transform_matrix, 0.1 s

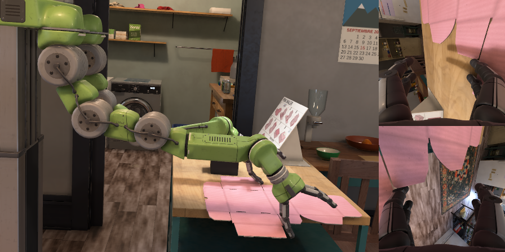R 809 -247 888, 66 0 -75, 75 -1 66, 126, tips 18 -74 147, 18 74 147, -18 74 147, -18 -74 147. L 783 170 914, 81 -1 -58, -58 0 -81, 112, tips 18 64 147, 18 -64 147, -18 -64 147, -18 64 147. Base. Camera 373 -1460 1364, 5 98 -18, 100 -4 6
right matrix: 0.007 0.754 0.657 0.809 1.000 -0.005 -0.005 -0.247 0.000 0.657 -0.754 0.888; gripper: 0.126; thumb: 0.018 -0.074 0.147; index: 0.018 0.074 0.147; middle: -0.018 0.074 0.147; ring: -0.018 -0.074 0.147
left matrix: -0.008 -0.583 0.813 0.783 -1.000 0.004 -0.007 0.170 0.000 -0.813 -0.583 0.914; gripper: 0.112; thumb: 0.018 0.064 0.147; index: 0.018 -0.064 0.147; middle: -0.018 -0.064 0.147; ring: -0.018 0.064 0.147
base: 0.000 0.000 0.000

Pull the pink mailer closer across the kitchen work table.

right matrix: 0.008 0.754 0.657 0.808 1.000 -0.006 -0.005 -0.247 0.000 0.657 -0.754 0.888
left matrix: -0.009 -0.586 0.810 0.782 -1.000 0.008 -0.005 0.170 -0.003 -0.810 -0.586 0.911; gripper: 0.119; thumb: 0.019 0.071 0.144; index: 0.018 -0.065 0.147; middle: -0.018 -0.065 0.147; ring: -0.018 0.064 0.146
base: -0.008 0.000 0.000
